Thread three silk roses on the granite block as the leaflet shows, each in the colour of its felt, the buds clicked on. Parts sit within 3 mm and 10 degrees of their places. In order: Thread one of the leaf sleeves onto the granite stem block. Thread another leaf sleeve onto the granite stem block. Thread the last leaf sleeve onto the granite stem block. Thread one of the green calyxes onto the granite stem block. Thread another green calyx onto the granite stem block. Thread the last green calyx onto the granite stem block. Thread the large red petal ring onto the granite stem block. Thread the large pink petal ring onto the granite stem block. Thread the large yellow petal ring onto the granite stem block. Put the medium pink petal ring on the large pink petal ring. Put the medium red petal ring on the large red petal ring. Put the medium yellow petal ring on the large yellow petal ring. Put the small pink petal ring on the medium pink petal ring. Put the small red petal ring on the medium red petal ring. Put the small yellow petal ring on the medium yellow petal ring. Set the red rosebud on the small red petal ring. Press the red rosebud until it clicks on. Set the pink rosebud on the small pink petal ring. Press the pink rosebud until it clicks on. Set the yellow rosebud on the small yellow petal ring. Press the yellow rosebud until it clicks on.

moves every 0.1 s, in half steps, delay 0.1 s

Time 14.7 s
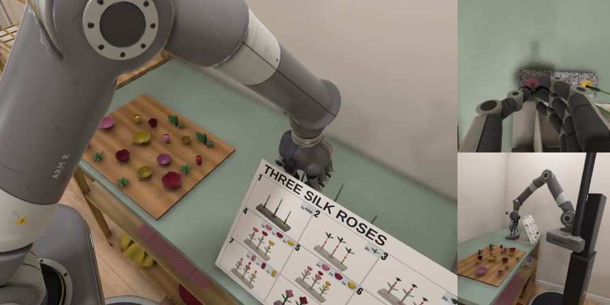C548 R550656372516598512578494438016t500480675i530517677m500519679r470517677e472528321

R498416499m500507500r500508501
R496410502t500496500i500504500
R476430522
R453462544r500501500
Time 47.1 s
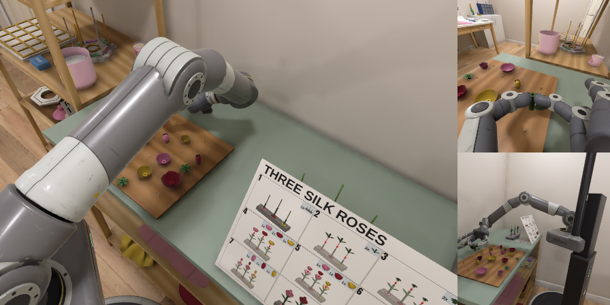C548 R453666459413539531533498594003t500484658i530603672m500511661r470607671e476580367

R516482518504506514500e491524514
R514488514503506513500i500498501e490522512
R511490509502506510500e495512506
R506494505e497506503
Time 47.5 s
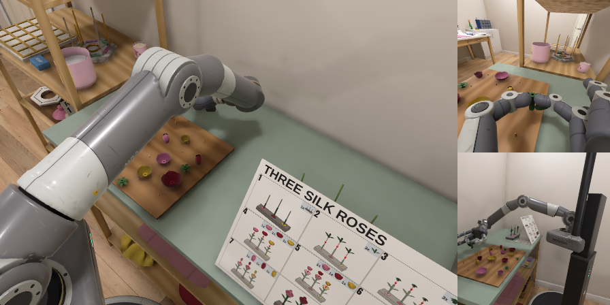C548 R456662463411528536537499593003t500484658i530601673m500511661r470609669e474585370

R503496503502502501500m500495498
Rt500503498i500503499m500496498r500503498
Ri500506497r500505496
Ri500507496r500505496
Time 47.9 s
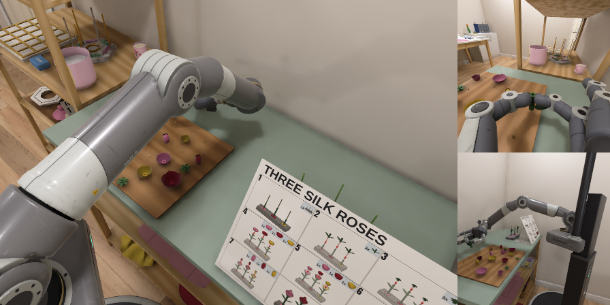C548 R457661464411526538539499592003t500484658i530601673m500511661r470610669e474586370

R498502499i500506496r500505496
R498514499
R500530500
R500544500
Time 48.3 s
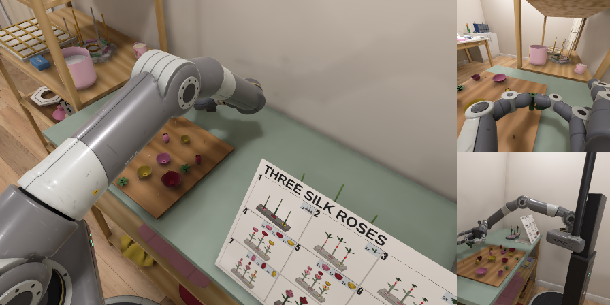C548 R457663463411526538539499592004t500484658i530608669m500511661r470611668e474587370

R500552500i500502499r500505496
R500546500
R500538500
R500530500
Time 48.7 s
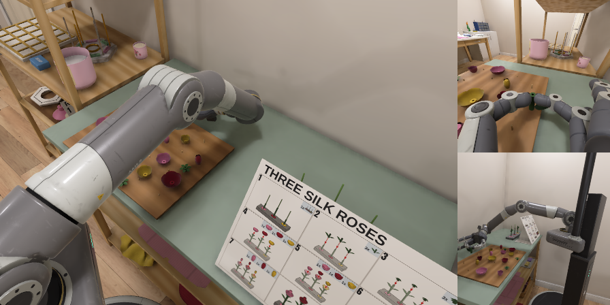C548 R457673464411526538539499592004t500484658i530610668m500511661r470612667e475595371

R500524500
R501516498
R501510498
hold
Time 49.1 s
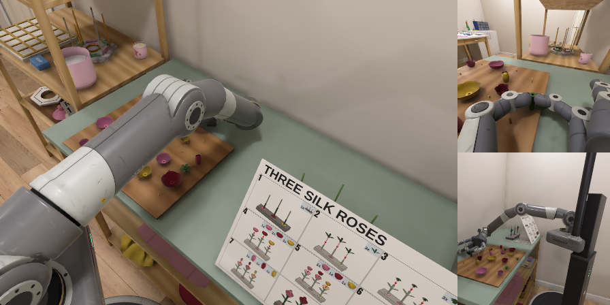C548 R457678463411526538539499592004t500484658i530611668m500511661r470612667e476600372

hold
hold
Rt500501499m500498499r500503498
Rt500501500m500499500r500501500
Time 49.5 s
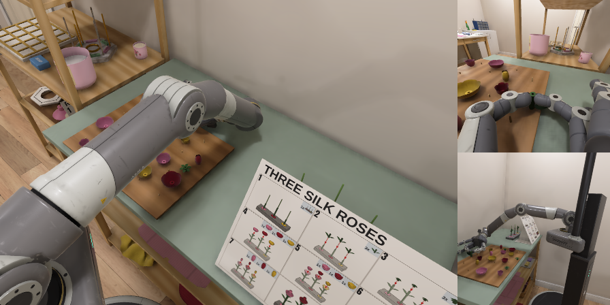C548 R457679463411526538539499592004t500484658i530611668m500511661r470612667e476600371

Rt500499500m500501500
Rt500497500m500503500
Rt500495500m500505500r500498501
Rt500490500i500506496m500512500r500505497
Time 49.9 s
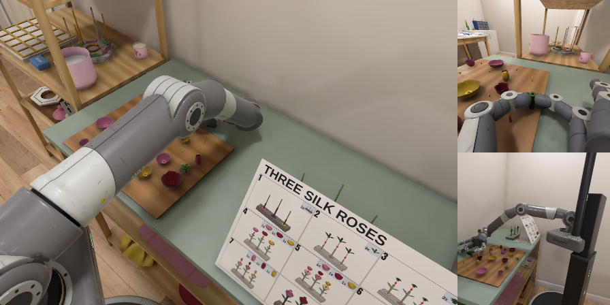C548 R457679463411526538539499592006t500482658i530611668m500512661r470612667e476600371

Rt500492500i500510493m500511500r500509493
Ri500511492m500508499r500511492
Ri500508494r500508493
Ri500505496r500505496
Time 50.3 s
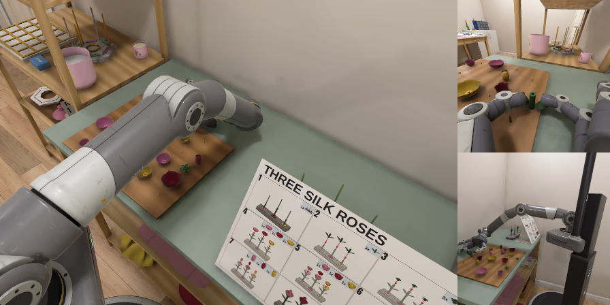C548 R457679463411526538539499592025t500474658i530621660m500523660r470621660e476600372

Rr500503497
Rr500505496
Ri500501499
Rr500503497
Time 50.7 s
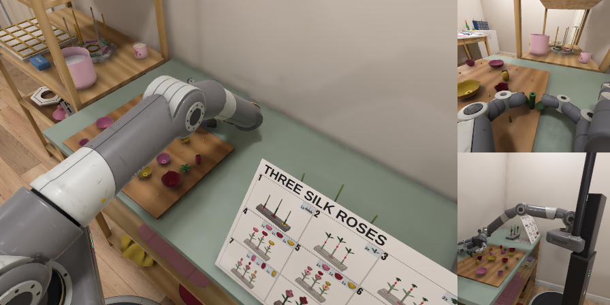C548 R457679463411526538539499592027t500474658i530624658m500524660r470623658e476600372

Rr500501499
hold
hold
R500496500
R500490500
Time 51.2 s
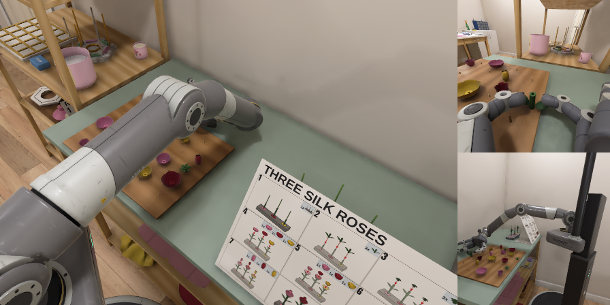C548 R457679463411526538539499592027t500473658i530624657m500524660r470625657e476600372

R498478499
R498466499
R500450500e490460502
R500440500
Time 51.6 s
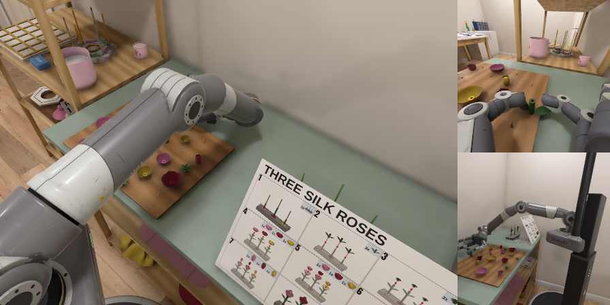C548 R457673463411526538539499592027t500473658i530624657m500524660r470625657e476596371

R500434500
R501440498
R501464498
R500488500
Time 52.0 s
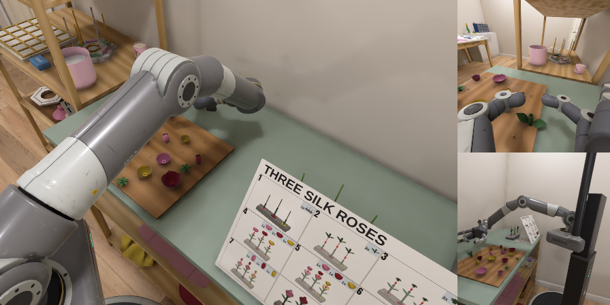C548 R457660463412526539540499592027t500473658i530624657m500524660r470625657e474585370

hold
hold
hold
R498500499
R494502498496498499500
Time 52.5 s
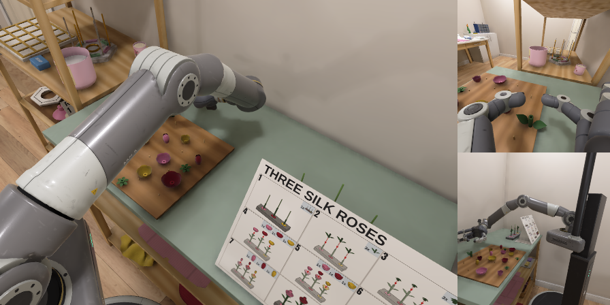C548 R457659463411526538539499592027t500473658i530624657m500524660r470625657e474584370

R488502495491496495500
R485502493485494493500e495484496
R481504489482494490500e498478493
R480504486479494488500e490474497
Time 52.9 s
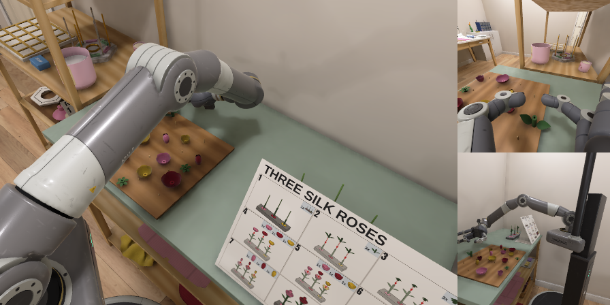C548 R455660462411531534537504593027t500473658i530624657m500524660r470625657e473582370

R477504484474492484500e484472500
R477502484473492480500e482468500
R483504483471494476500e484464494
R486502483472496471500e482460493
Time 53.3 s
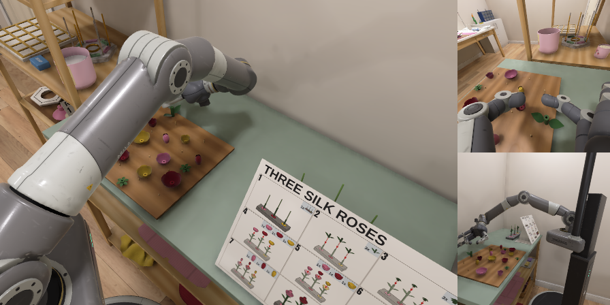C548 R450662459415547522534517593027t500473658i530624657m500524660r470625657e470576370

R491500482474498468500e477456494
R494496485476500467500e475456492
R501492490478502464500e476456491
R507488495482504462500e475456489
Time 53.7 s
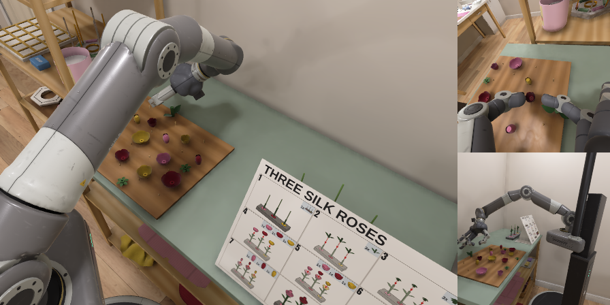C548 R448662455428569510538527588027t500473658i530624657m500524660r470625657e466567368

R509482502487506463500e475458489
R510478506490508463500e475460487
R515474510495510462500e476460485
R514468514498510465500e476462485
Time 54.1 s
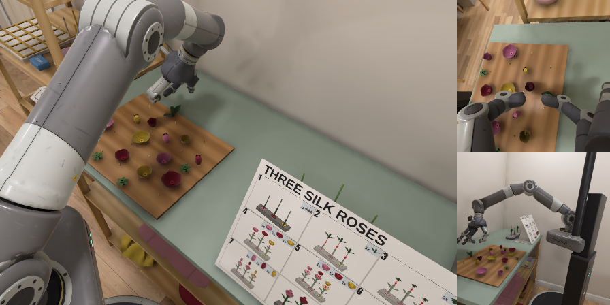C548 R451659455451587505550524583027t500473658i530625657m500524660r470625657e461558365

R511464517503510469500e477464486
R509466520505510473500e480470486
R509466520506508477500e482474487
R509466520508506478500e483476489
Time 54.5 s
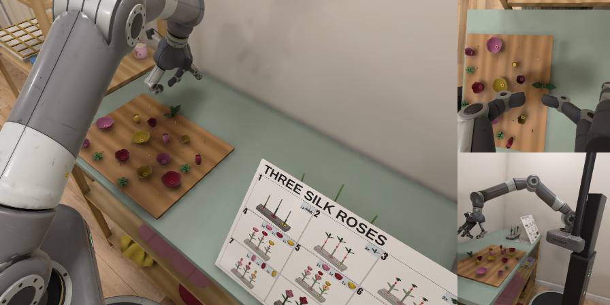C548 R454652459474596509561509579027t500474658i530625657m500524660r470625657e456550362

R506470518507506482500e488482490
R503478513506506487500e491486492
R501484508505504491500
R500490503
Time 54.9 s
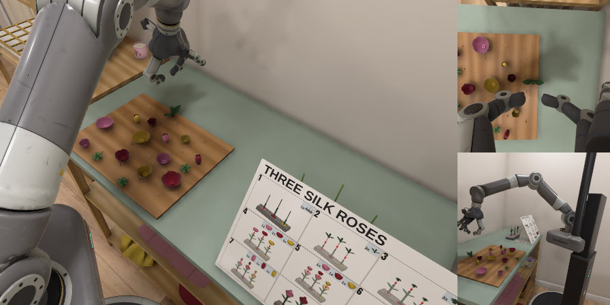C548 R456646463487598515565496576027t500474658i530625657m500524660r470625657e453546360

R502496501
hold
hold
hold
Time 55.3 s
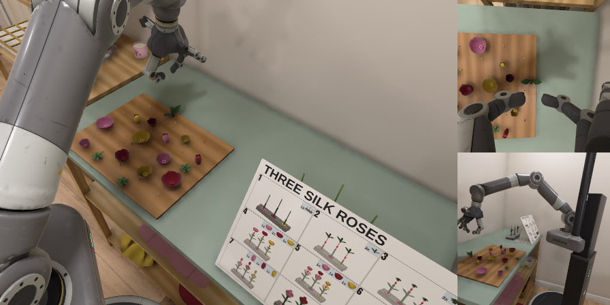C548 R456645464489598516565495575027t500474658i530625657m500524660r470625657e453545359

Rt500500501m500501501
Rt500491509i500495504m500509508r500494505
Rt500471519i500484512m500531518r500483512
Rt500447519i500474517m500547518r500473518
Rt500446510i500472516m500551510r500472516
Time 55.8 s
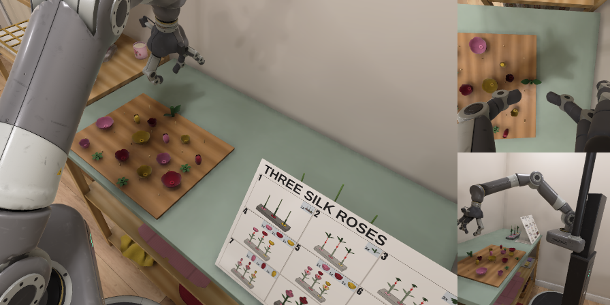C548 R456645464489598516565495575061t500458672i530615664m500542674r470615665e453545359

Rt500461501
Rt500478496
Ri500496502m500510498r500496502
hold
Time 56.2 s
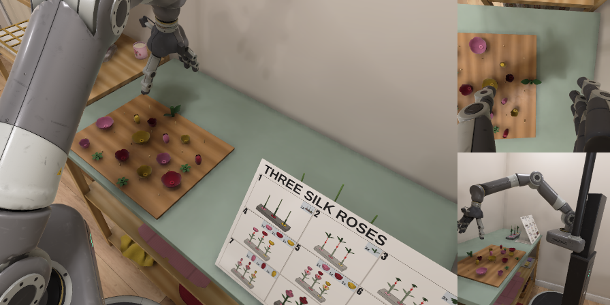C548 R456645464489598516565495575151t500410677i530592677m500585679r470592677e453545359

Rt500503500i500493501m500497499r500494501
R500502500t500511499i500487500m500489499r500488500
R500504500t500511500m500489500r500489500
R500506500t500510499i500490499m500490499r500490499
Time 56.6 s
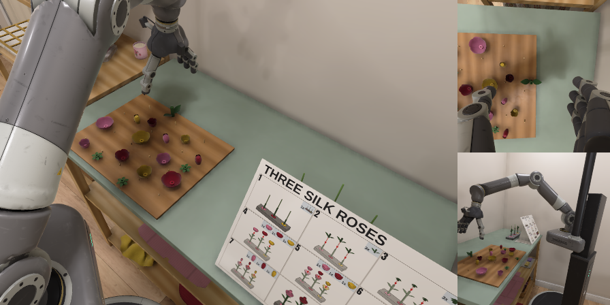C548 R456645464489598516565495575142t500415677i530581679m500580678r470582679e453545359

R501506498t500508500i500489500m500489500r500489500
R501506498t500507500i500488500m500489500r500489500
R500506500t500507500i500488500m500488500r500489500
R498506499t500507500i500488500m500488500r500489500
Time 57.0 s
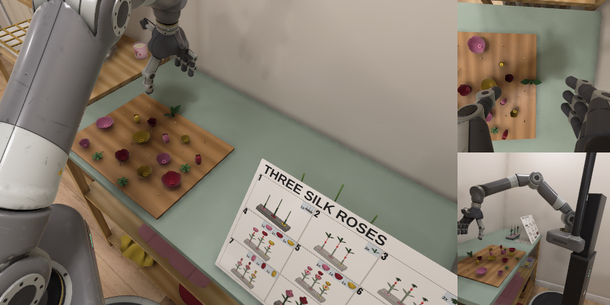C548 R456646464489598516565495575120t500425677i530568678m500568678r470569678e453546360

R498508499t500507499i500488500m500488500r500489500
R501508498t500508499i500488500m500488500r500489500
R501508498t500509499i500488500m500488500r500488500
R501508498t500510500i500488500m500488500r500488500
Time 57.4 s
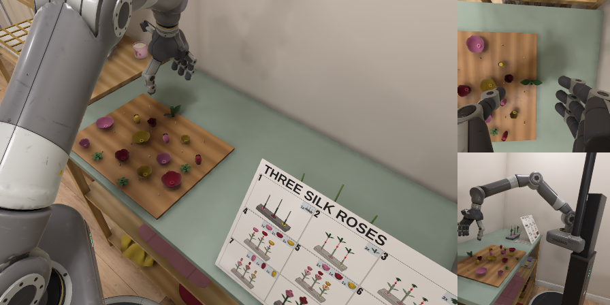C548 R456648463489598516565495575097t500433676i530554678m500553678r470556678e453546360

R498510499t500511500i500488500m500488500r500488500
R498510499t500511500i500488500m500488500r500488500
R500510500t500511500i500488500m500488500r500488500
R501510498t500511500i500488500m500488500r500488500
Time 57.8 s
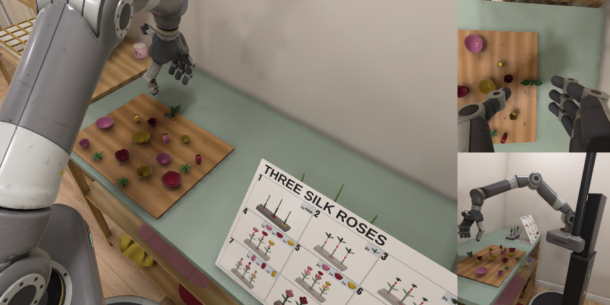C548 R456650463489598516565495576072t500444676i530540678m500539678r470542678e453547360

R501510498t500512500i500490500m500494500r500488500
R500512500t500512500i500495500m500495500r500494500
R500512500t500512500i500496500m500496500r500495500
R498512499t500512500i500498500
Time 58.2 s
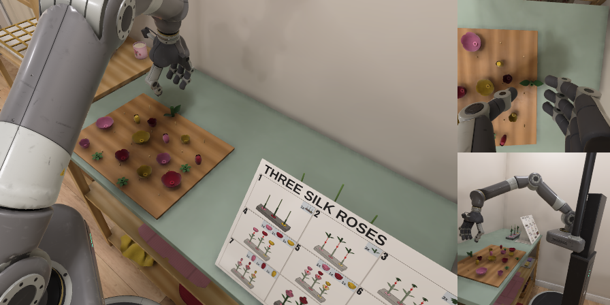C548 R456653463489598516565495576050t500457676i530529678m500530678r470530678e454548361

R500514497t500508500i500499500m500499500r500499500
R501514498t500502499i500498499m500498499r500497499
R501514498t500504500i500499500m500499500r500499500
R500514500t500502500r500499500
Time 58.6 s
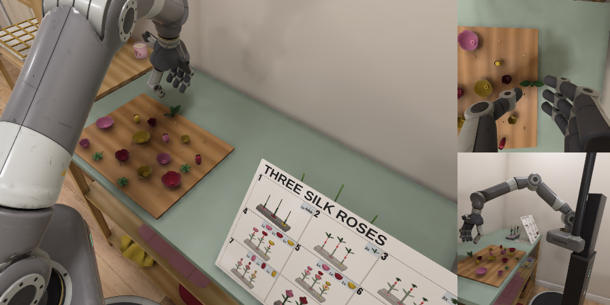C548 R457656463489598516565495575039t500465676i530527678m500527678r470528678e454548362

R500512500t500505499i500498500m500498500r500498500
R500512500t500503500i500501500m500501500r500501500
R500510497i500499500m500499500r500499500
R500510497t500504499i500498499m500498499r500498499
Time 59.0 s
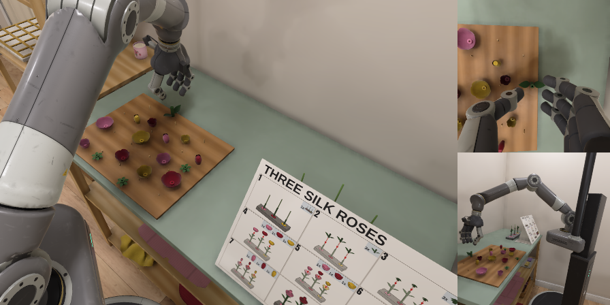C548 R456659463489598516565495575034t500469675i530527678m500527678r470527678e454550362

R501510498t500501500i500501500m500501500r500501500
R500510500r500501500
R500508500
R500508500
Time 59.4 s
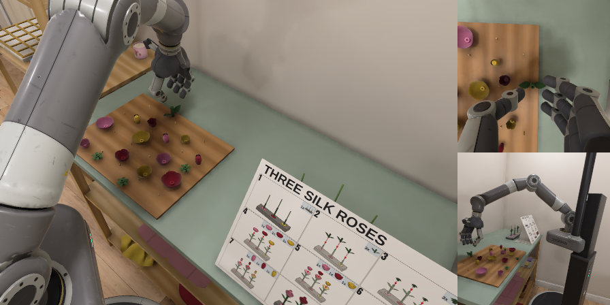C548 R456661463489598516565495576033t500470675i530527678m500527678r470527678e455550363

R501508498
R501508498
R500508500
R500506500
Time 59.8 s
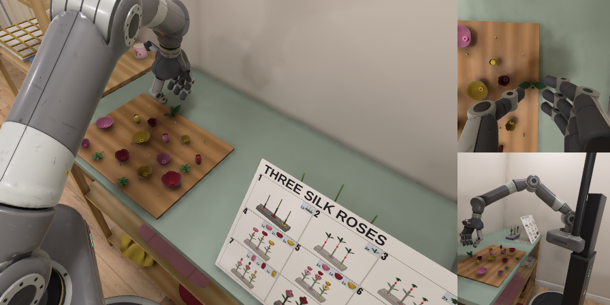C548 R457663463489598516565495576034t500470675i530527678m500527678r470527678e455551363

R500506500
R501506498
R500506497
R500504500
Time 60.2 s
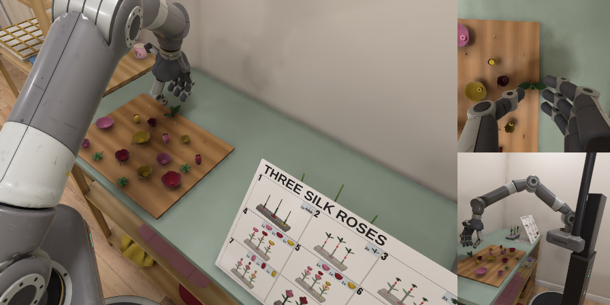C548 R457665463489598516565495576034t500470675i530527678m500527678r470527678e455552364

R500504500
R500504500
R500504500
R500502500
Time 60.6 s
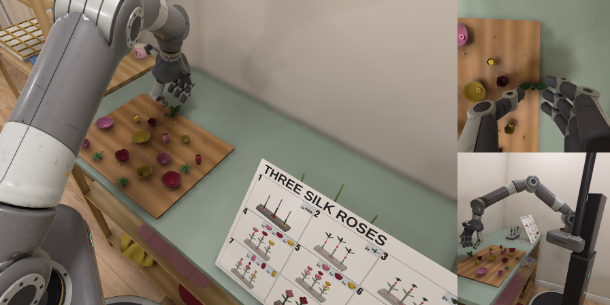C548 R457666463489598516565495576034t500470675i530527678m500527678r470527678e455552364

hold
hold
R500502500
R500518500t500508500i500492500m500491500r500491500
R499536502500502500500t500511500i500489500m500488500r500489500
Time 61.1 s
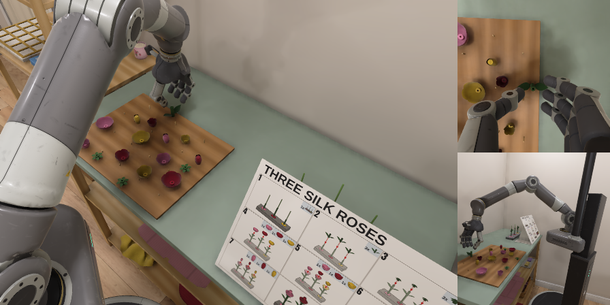C548 R457667463489598517565495576034t500470675i530527678m500527678r470527678e455553364

R499542502500504500500t500511500i500489500m500488500r500488500
R500536500t500510500i500495500m500495500r500495500
R501524498t500504500i500495500m500495500r500495500
R501516498t500504500i500496500
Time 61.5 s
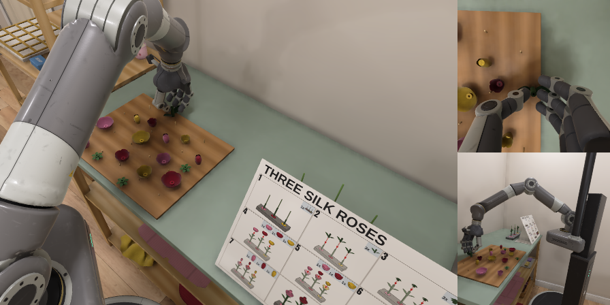C548 R456675463489598516567495574010t500482676i530517678m500516678r470516678e456556367

Rt500501499i500499499m500498499r500499499
R500502500
Rt500503499i500499500m500497499r500499500
hold
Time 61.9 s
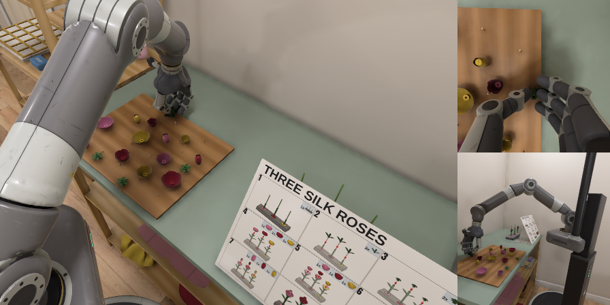C548 R456676463489598517567495574009t500483675i530515677m500515678r470514677e456558367

Rt500502500
hold
hold
Rr500499500
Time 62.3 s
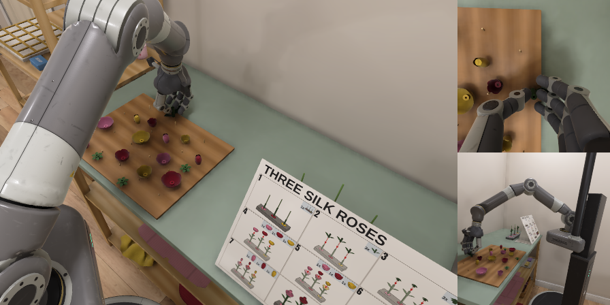C548 R456676463489598517567495574008t500484675i530513678m500515678r470513678e456558367

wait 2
R500488500
R500474500
R501462498
R504454495
